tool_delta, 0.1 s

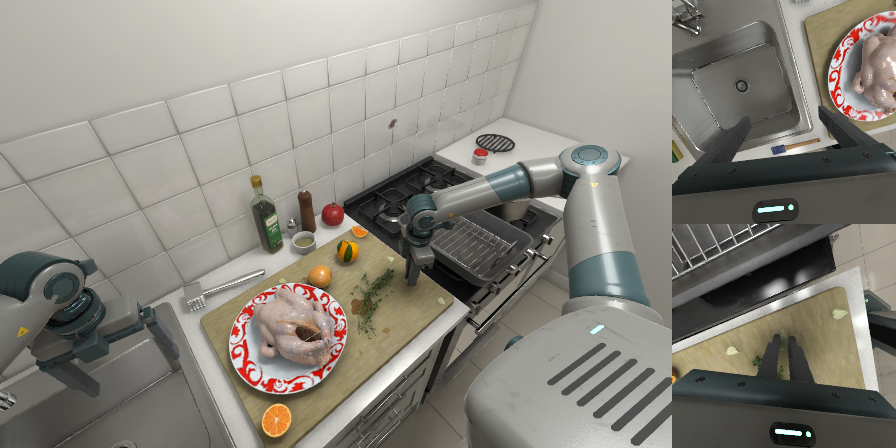R 189 754 584, 0 100 0, 14 0 -99, 16. L -396 567 250, 0 100 0, 88 0 48, 126. Base. Camera 788, -3 67 74, 100 4 0

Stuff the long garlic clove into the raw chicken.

R494503481500500500496 L500500500500500500500 B500500500
